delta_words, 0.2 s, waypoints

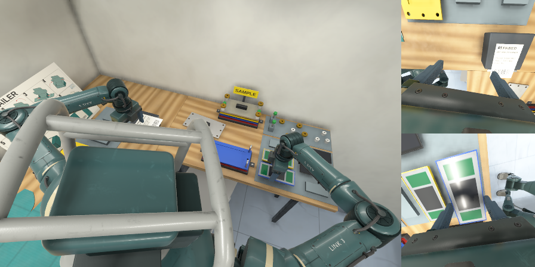R 327 755 415, 0 100 0, -32 0 -95, 71. L -281 656 558, 0 100 0, 50 0 86, 110. Base. Camera 1654, 2 77 63, 100 -2 0

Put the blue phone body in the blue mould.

R left 20 up 46 away 10 tipaway 0 close 4 L right 0 B500500500
